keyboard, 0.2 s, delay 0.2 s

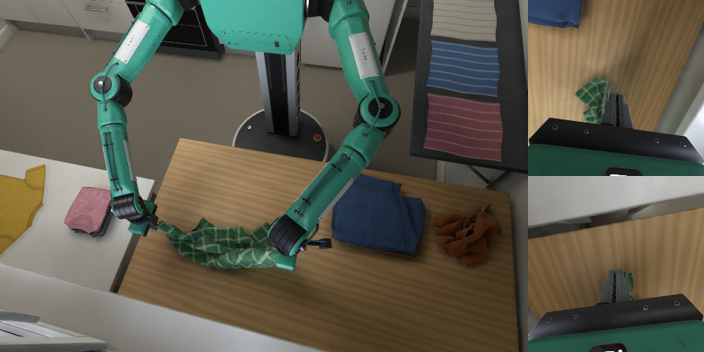R -503 1125 359, 0 100 -1, 23 1 97, 2. L -16 967 211, 0 100 -1, -24 -1 -97, 2. Base. Camera 1984, -9 90 43, 100 9 0

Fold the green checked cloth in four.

R> x2 L> d5 f16 s2 x2
